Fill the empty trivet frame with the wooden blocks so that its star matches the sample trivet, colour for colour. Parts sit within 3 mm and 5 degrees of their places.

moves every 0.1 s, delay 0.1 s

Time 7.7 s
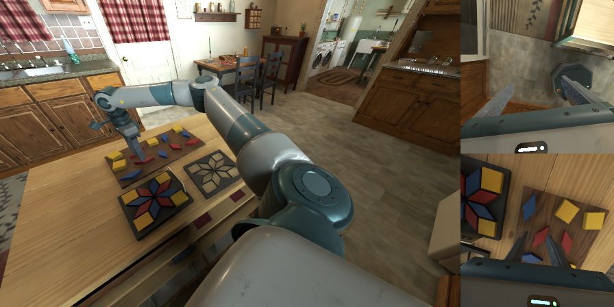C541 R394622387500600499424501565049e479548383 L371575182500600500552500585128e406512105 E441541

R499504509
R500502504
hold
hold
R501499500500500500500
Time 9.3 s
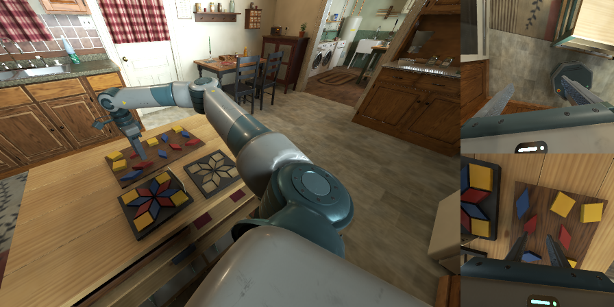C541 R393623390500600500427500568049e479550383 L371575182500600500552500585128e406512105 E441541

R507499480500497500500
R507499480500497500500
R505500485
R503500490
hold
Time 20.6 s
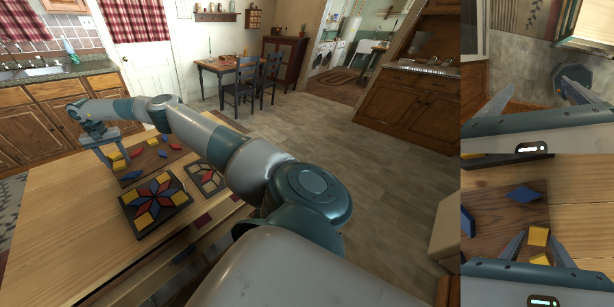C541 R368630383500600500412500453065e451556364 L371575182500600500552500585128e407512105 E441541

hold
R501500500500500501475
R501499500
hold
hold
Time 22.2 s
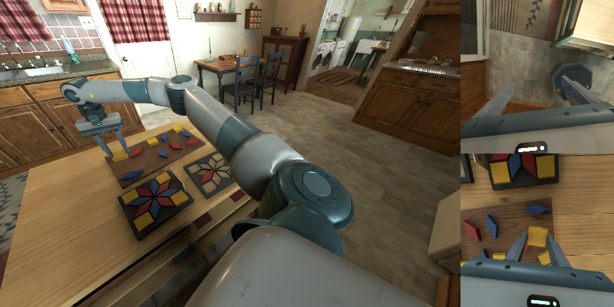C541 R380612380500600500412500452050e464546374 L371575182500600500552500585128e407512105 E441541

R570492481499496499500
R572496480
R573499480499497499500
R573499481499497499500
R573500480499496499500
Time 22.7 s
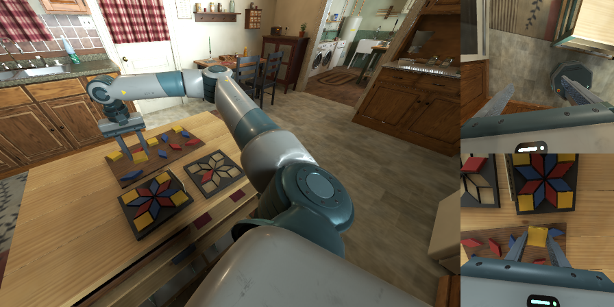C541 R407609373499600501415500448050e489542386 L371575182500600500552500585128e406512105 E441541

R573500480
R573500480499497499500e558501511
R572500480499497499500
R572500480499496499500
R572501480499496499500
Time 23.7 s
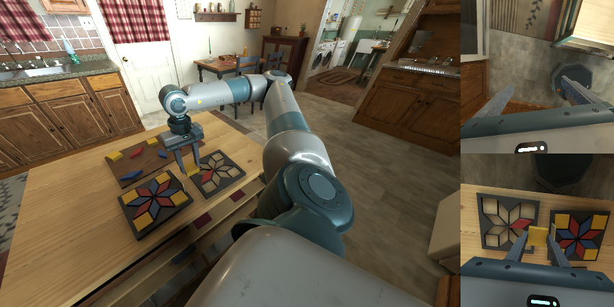C541 R461612358499600500420500440050e537547393 L371575182500600500552500585128e406512105 E441541

R543527487499498499500
R531527491
R521525494
R512520496
R506514498
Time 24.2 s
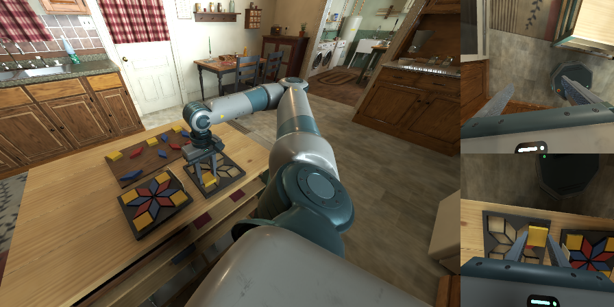C541 R475622354500600499421500439050e551551391 L371574183500600500552500585128e406511105 E441541

hold
R501504499
R501501499
hold
hold
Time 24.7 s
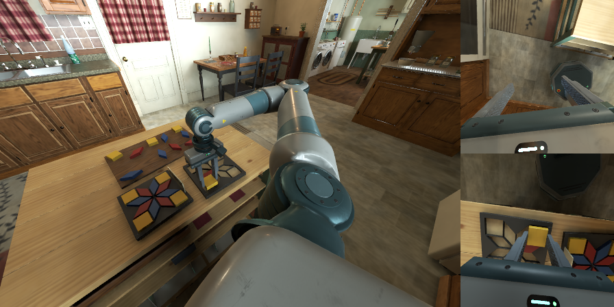C541 R476625353500600499421500439050e552553390 L371574183500600500552500585128e406511105 E441541

hold
hold
R500499499
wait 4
R500503499
R499507499
R499510500
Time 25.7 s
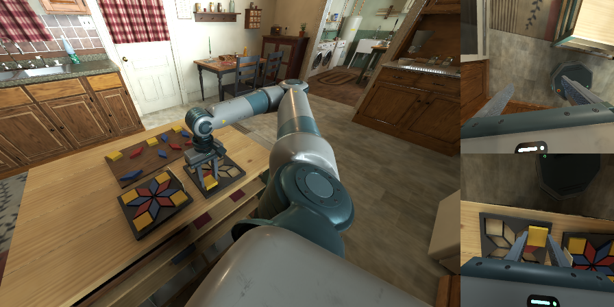C541 R476625353500600499421500439050e552553391 L371574183500600500552500585128e406511105 E441541

R500511500
R501510500
R501509500
R501507500
R500505500500500500510
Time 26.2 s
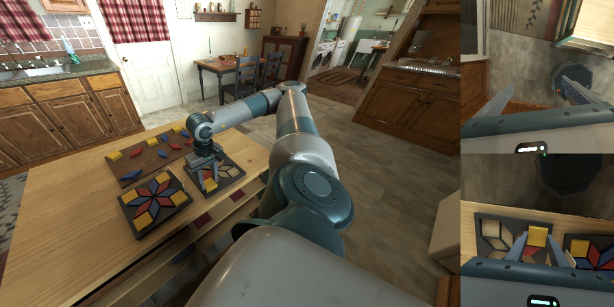C541 R476630353500600499421500439050e551554391 L371574183500600500552500585128e406511105 E441541

R500503499500500500507
R501500499
R501492499
R501482500
R498471502
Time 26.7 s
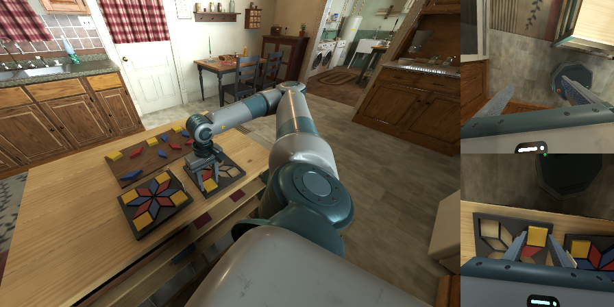C541 R476630353500600499421500439057e551555391 L371574183500600500552500585128e406511105 E441541

R493464505
R486463511500501500500
R477464518500503500492e482484503
R467470526500504500500
R458477532500505500500
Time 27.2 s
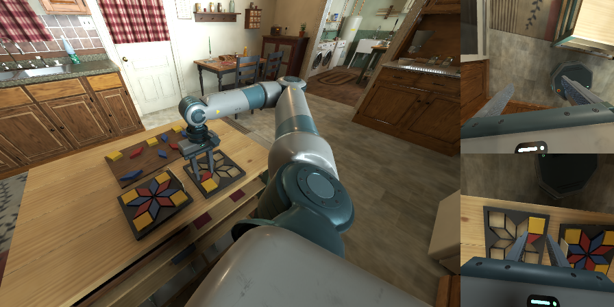C541 R471617357500600499420500440049e549551391 L371574183500600500552500585128e406511105 E441541

R451486537500505500500
R446493541501506500500
R444497543501506500500e453493504
R443499543501506501500e452492502
R443499544501506501500
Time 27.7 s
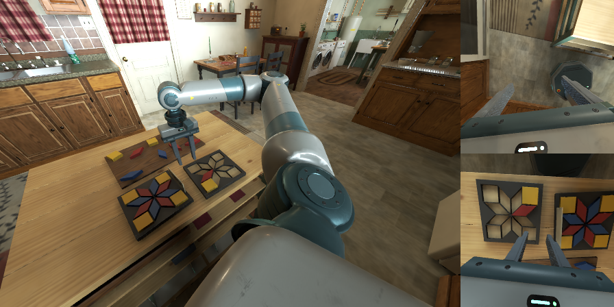C541 R451613372501600499416500446049e535547393 L371575182500600500552500585128e406512105 E441541

R443499544501506501500
R443500544501506501500
R443501544501506501500
R445506542502506501500
R448511540502506501500
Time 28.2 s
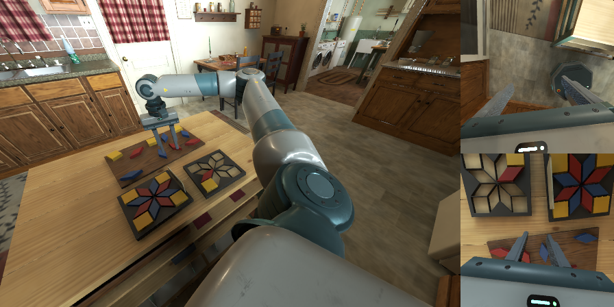C541 R428612390501600498412500453049e515545393 L371574182500600500552500585128e406511105 E441541

R456517534502505501500
R464522528501504501500e460509492
R475523520501503501500
R484522514
R492517508
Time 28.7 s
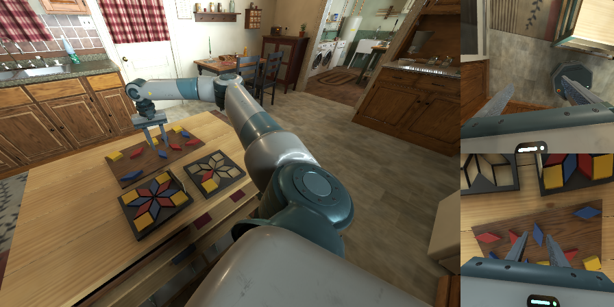C541 R413620401501600498409500459049e498549390 L371575182500600500552500585128e406512105 E441541

R497511504
hold
hold
R501500500
hold
hold
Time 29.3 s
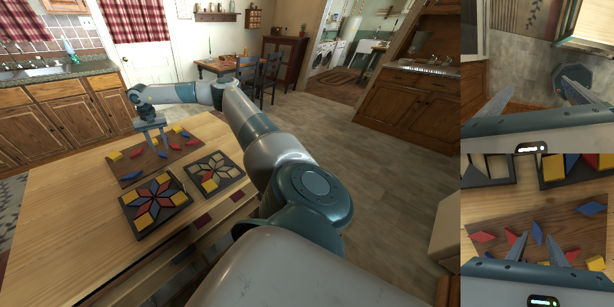C541 R411624403500600499409500459049e495551389 L371575182500600500552500585128e406512105 E441541

R501505500
R501511500
R501515500
R500516500
R500513499
R501509499
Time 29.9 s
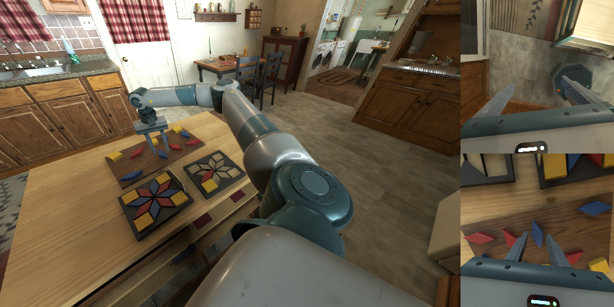C541 R411628403500600499409500459049e495553389 L371575182500600500552500585128e406512105 E441541

hold
R501502500
R501500500
R501500500500500500476
hold
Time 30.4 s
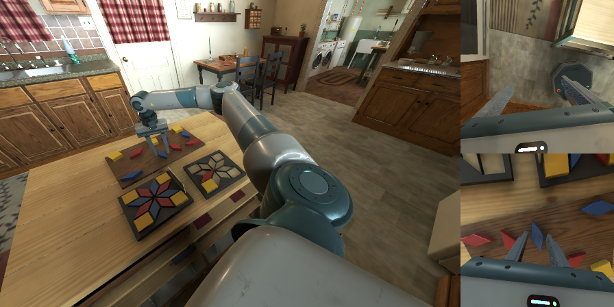C541 R411631403500600500409500459049e495554389 L371575182500600500552500585128e406512105 E441541

hold
hold
R501498500
R501493500
R501487499
R504481498
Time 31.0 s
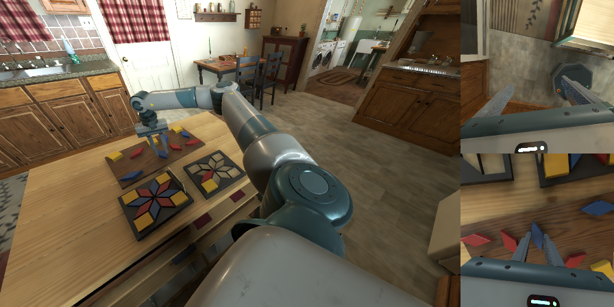C541 R411631403500600499409500459033e495554389 L371575182500600500552500585128e406512105 E441541

R508478496500501500500
R516477492500503500500
R524480487500505500500
R535485481500508500500
R545490476500510500500e544494508
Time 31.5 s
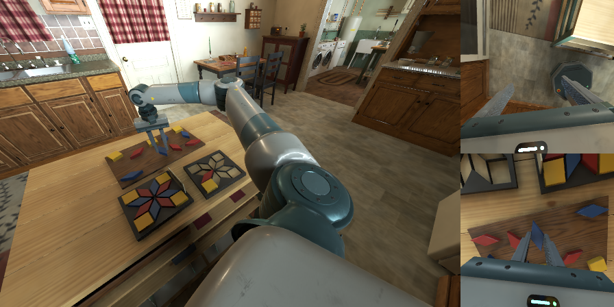C541 R415623401500600500408500461033e500551391 L371575182500600500552500585128e406512105 E441541

R555495471499512500500e553497508
R561498467499513500500e556497506
R565499465499514499500
R567500464499514499500
R568499463499514499500
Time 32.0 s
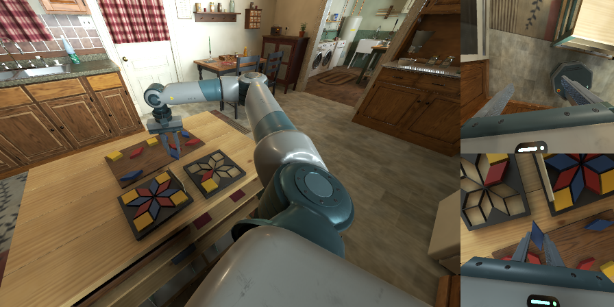C541 R435620390499600501403499476033e520548393 L371574182500600500552500585128e406512105 E441541

R568500463499515499500
R568499463499515499500
R567500464499515499500
R564500466499514500500e557506489
R559500468499513500500
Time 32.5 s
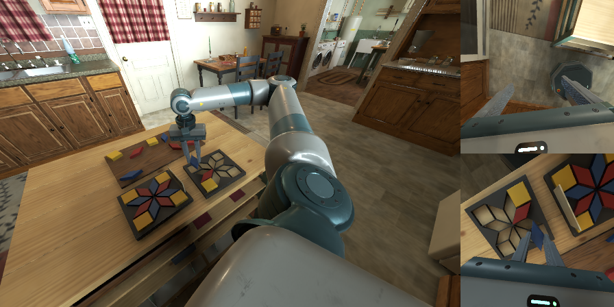C541 R461620376499600501400500496033e544551392 L371574182500600500552500585128e406511105 E441541

R550502472499511500500
R540505477499509499500
R529508484499506499500
R519509489
R511509494
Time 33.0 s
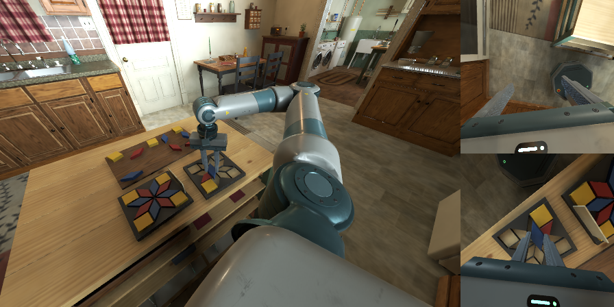C541 R479623366499600500401499511033e561554388 L371576183500600500552500585128e405512105 E441541

R506508497500501500500
hold
R502503499
hold
hold
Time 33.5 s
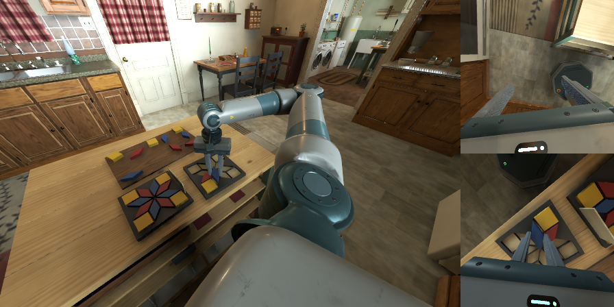C541 R482626364500600500401500512033e564555387 L371576183500600500552500585128e405512105 E441541

hold
R500503500
R500506500500501500500
R501510500
R501511499
R501510499
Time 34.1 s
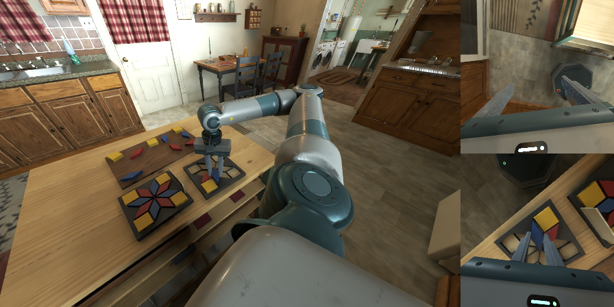C541 R482628364500600500401500513033e564556387 L371576183500600500552500585128e405512105 E441541

R501507499500500500510
R501504500500500500507
hold
hold
R501498499
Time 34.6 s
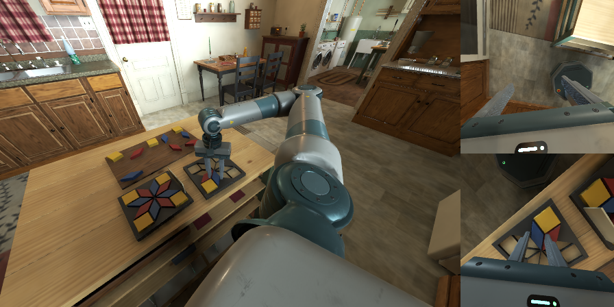C541 R482631364500600500401500513040e564556387 L371576183500600500552500585128e405512105 E441541

R500494499
R500488500
R498483503
R496479508500502500500
R491479517500504500500
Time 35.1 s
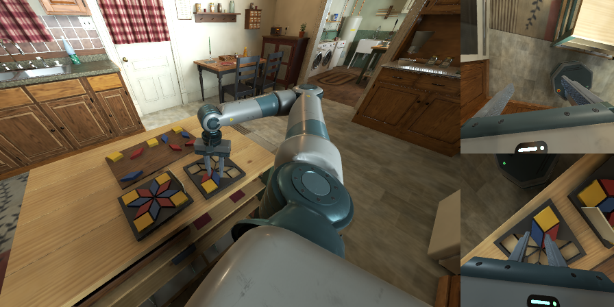C541 R482627365500600500401500513040e564556387 L371576183500600500552500585128e405512105 E441541

R485481527500506500508
R478487538500509500500
R472491548500511500500
R468495556501513500500e472494508
R465497561501515500500e468492509
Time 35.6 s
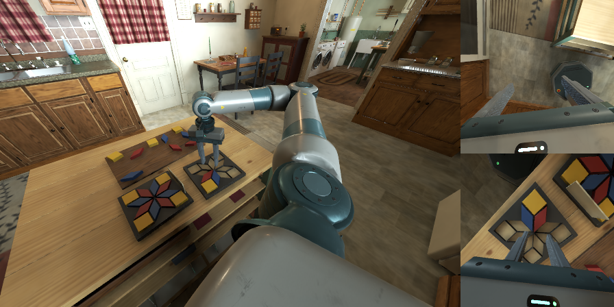C541 R474622378500600499403500524048e559554388 L371576183500600500552500585128e405512105 E441541

R463498565501515501500
R462499566501516501500
R463499567501516500500
R463500566501516500500
R464500563502515500500
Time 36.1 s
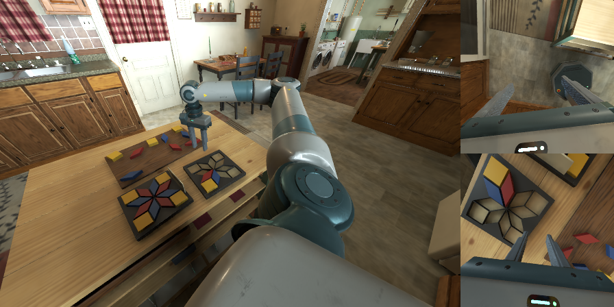C541 R460620403500600498410501544048e545551392 L371575182500600500552500585128e406512105 E441541

R466501559502514501500e451496505
R471503551502512501500
R476505542502510501500
R483507530
R489507520502504500500
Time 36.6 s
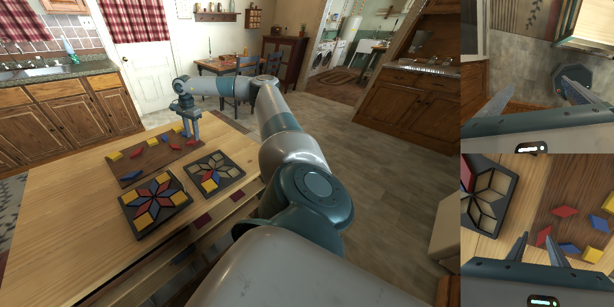C541 R448622424500600499419501558048e528550394 L371575182500600500552500585128e406512105 E441541

R494506511
R498504505
hold
hold
hold
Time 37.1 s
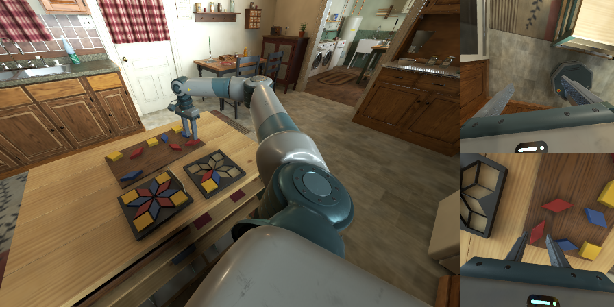C541 R445624428500600500420500560048e523551394 L371575182500600500552500585128e406512105 E441541

R501506501
R501512501
R502516501500501500500
R501517501
R501514500
R501510500
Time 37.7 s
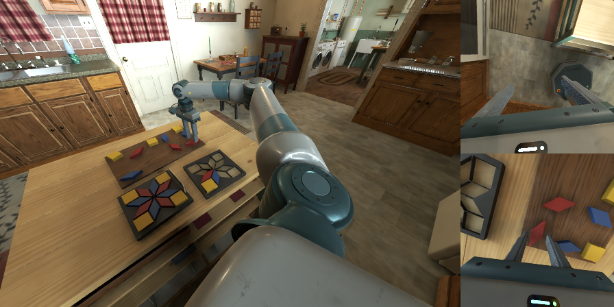C541 R446628429500600500421500561048e523553394 L371575182500600500552500585128e406512105 E441541

hold
hold
hold
R500499499500500501476
hold
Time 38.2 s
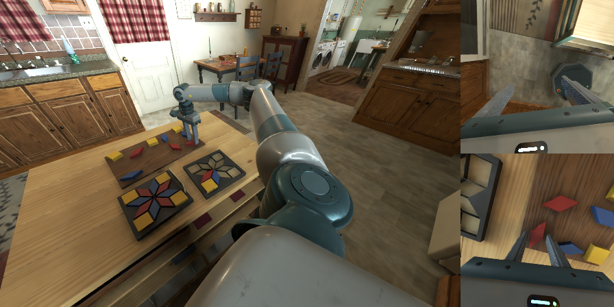C541 R446631429500600500421500561048e523554394 L371575182500600500552500585128e406512105 E441541

hold
R501499500500500500500
R501498500
R501494499
R501488499
R502481497500501500500
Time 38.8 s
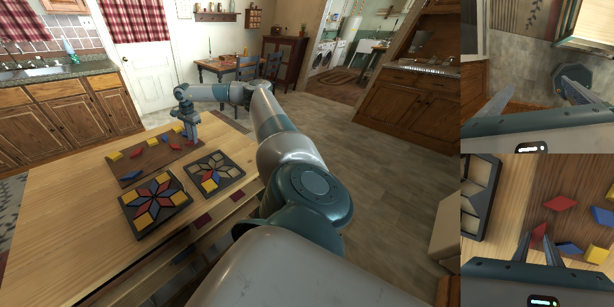C541 R446631429500600500421500561033e523554394 L371575182500600500552500585128e406512105 E441541

R505477494500502500500
R509477489500505500500
R514480483500508500500
R520485475500513500500
R525490468500516500500
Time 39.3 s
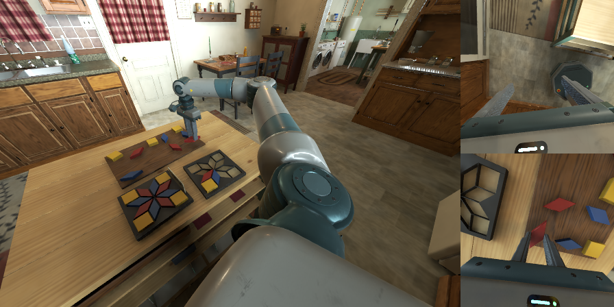C541 R448623426500600500423499564033e527551394 L371575182500600500552500585128e406512105 E441541

R530495461499520500500e536496497
R534498457499522500500e539500496
R536499453499523500500e542501494
R538499452499524500500
R538499451499524500500
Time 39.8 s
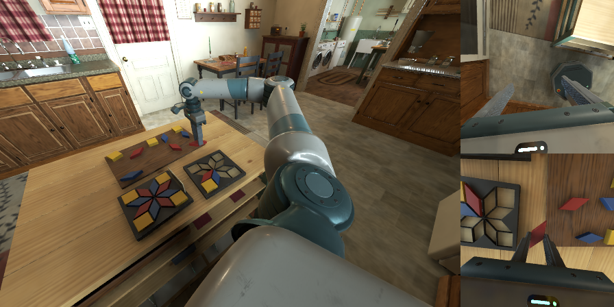C541 R459621412499600501443499582033e542551392 L371575182500600500552500585128e406512105 E441541

R538499451499525499500
R538499451499524499500
R538499451499524499500
R538499452499524500500
R537500452499524500500
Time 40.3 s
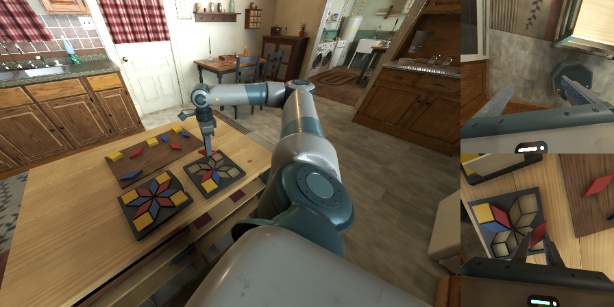C541 R473621393500600501472499596033e558553389 L371575182500600500552500585128e406512105 E441541

R535500455499523500500
R532500458499521500500
R527502465499518500500
R522504471499515500500
R517507479499511499500
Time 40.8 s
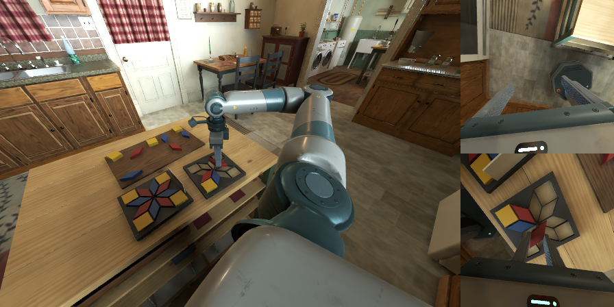C541 R486621376499600501502499600033e571556384 L371575183500600500552500585128e405512105 E441541

R511509486499507499500
R507510492
R503508496500502500500
R502505498
hold
